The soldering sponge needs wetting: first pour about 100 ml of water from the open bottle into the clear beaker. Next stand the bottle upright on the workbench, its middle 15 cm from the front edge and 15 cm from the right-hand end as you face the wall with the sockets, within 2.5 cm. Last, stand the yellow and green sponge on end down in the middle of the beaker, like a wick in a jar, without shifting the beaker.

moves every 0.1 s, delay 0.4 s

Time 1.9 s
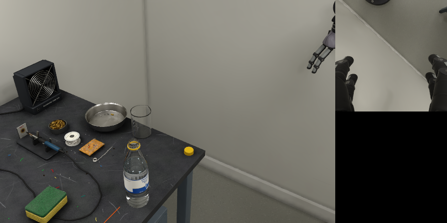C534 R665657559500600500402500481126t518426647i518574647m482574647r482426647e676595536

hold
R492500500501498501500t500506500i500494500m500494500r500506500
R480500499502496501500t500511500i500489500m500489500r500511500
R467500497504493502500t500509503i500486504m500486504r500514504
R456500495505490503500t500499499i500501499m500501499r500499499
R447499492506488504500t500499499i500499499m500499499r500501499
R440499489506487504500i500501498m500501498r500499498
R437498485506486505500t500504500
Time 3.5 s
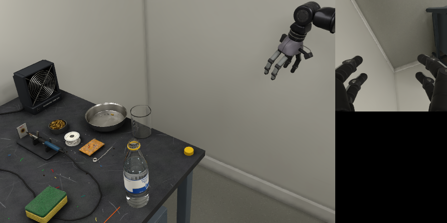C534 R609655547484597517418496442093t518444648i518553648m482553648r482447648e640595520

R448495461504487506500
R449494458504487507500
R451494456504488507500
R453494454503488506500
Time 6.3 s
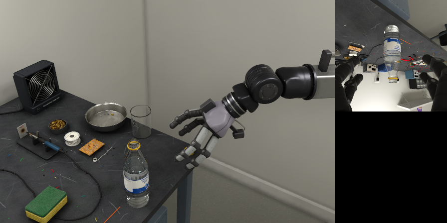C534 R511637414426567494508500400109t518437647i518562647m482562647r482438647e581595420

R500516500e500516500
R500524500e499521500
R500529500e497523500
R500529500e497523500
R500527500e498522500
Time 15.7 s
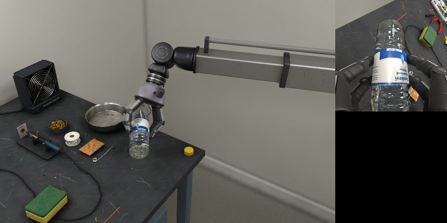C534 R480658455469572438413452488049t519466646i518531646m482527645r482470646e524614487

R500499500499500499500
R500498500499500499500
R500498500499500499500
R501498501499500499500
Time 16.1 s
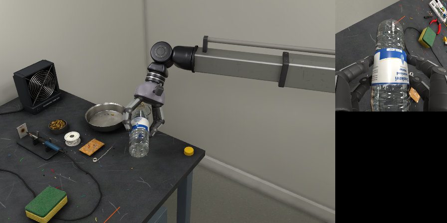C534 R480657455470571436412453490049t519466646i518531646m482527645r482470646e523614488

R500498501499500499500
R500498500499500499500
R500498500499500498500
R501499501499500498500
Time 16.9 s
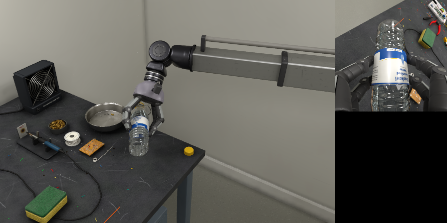C534 R480656455472570434411456491049t519466646i518531646m482527645r482470646e522614489

R501498500499500499500
R500498500499500499500
R500499500499500498500
R500500501500500499500
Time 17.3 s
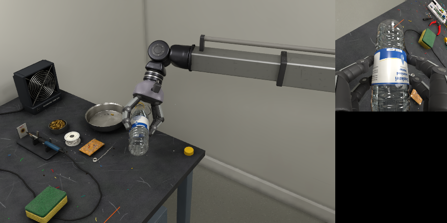C534 R480656455473569433410457492049t519466646i518531646m482527645r482470646e521614490

R501504500506500505500
R501509499513499511500
R502515500519498514500
R501516502522497514500
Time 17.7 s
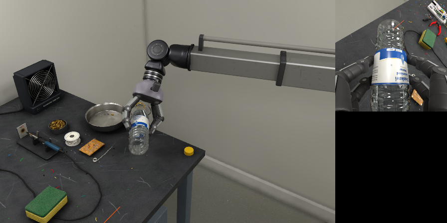C534 R480656455474568432409459493049t519466646i518531646m482527645r482470646e520614490

R502508501521496518500
R502497499518494522500
R503491499517493523500
R502489499518492523500
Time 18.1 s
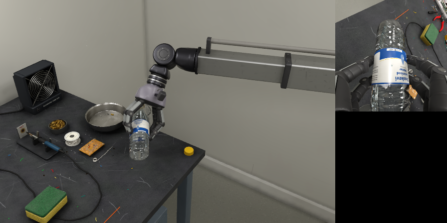C534 R480661456465576446416448482049t519466646i518531646m482527645r482470646e525614485

R502488498519491521500
R502488498520490519500
R502491498522489517500
R502493498524489515500
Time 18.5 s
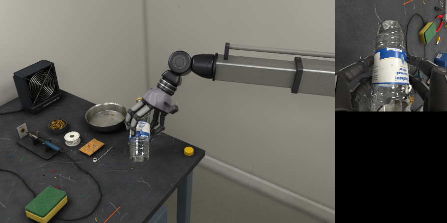C534 R480660456445575463438434459049t519466646i518531646m482527645r482470646e537614475

R502496497525490511500
R502499497526492507500
R502502496528494503500
R502504495528496500500
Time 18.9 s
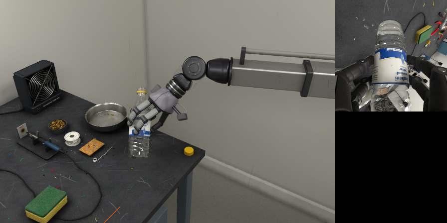C534 R480656456431568476464438430049t519466646i518531646m482527645r482470646e547614467

R502504495526499498500
R501503495522502497500
R501501496516503497500
R501500498512502497500
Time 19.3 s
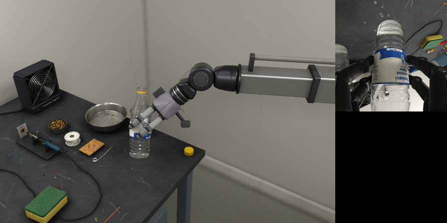C534 R481656455427568498478473406049t519466646i518531646m482527645r482470646e551614453

R501500499
R501500500502501499500
hold
hold
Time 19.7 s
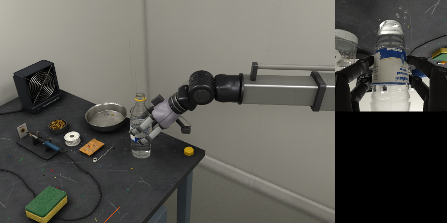C534 R481657454430569516475497403049t519466646i518531646m482527645r482470646e550614443

hold
hold
hold
hold
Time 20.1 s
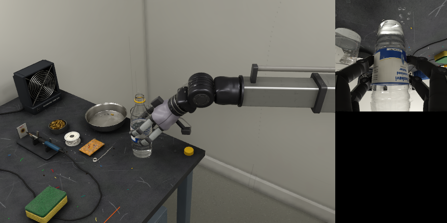C534 R482657454431570519474501403049t519466646i518531646m482527645r482470646e549614441

hold
hold
hold
hold
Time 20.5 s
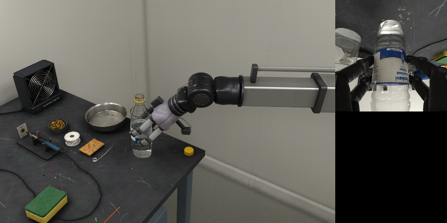C534 R482657454431570519474501403049t519466646i518531646m482527645r482470646e549614441

hold
hold
hold
hold
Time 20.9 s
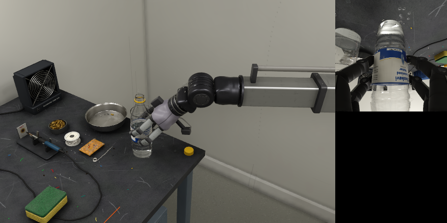C534 R482657454431570519474501403049t519466646i518531646m482527645r482470646e549614441

hold
hold
hold
hold
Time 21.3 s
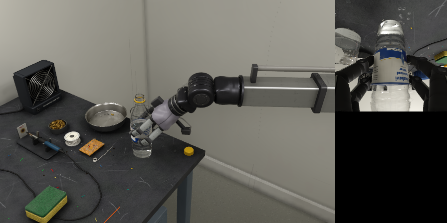C534 R482657454431570519474501403049t519466646i518531646m482527645r482470646e549614441

R500500500
R500505500e500506500
R500512500e500513500
R500517500e501518500
